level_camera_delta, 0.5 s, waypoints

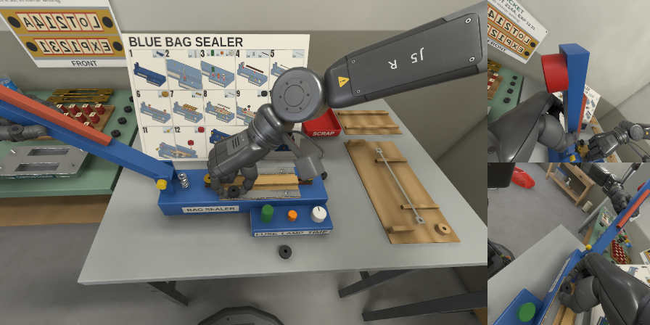R -17 359 223, 0 100 0, -99 0 -14, 12, tips 15 26 125, 15 63 126, 7 43 74, -10 40 66, -22 39 60. L -291 203 246, 98 17 4, 4 0 -100, 16, tips 15 -25 124, 15 -66 126, 6 -45 62, -10 -43 55, -22 -41 51. Base. Head -4 40. Camera 446, 1 77 64, 100 -1 0

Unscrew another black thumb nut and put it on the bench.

R501501504500362501488t500514497i502489496m500500495r500500495l502501495 L500500501500500500485t502485497i502516496m500500500r500500500l500500500 B500500500
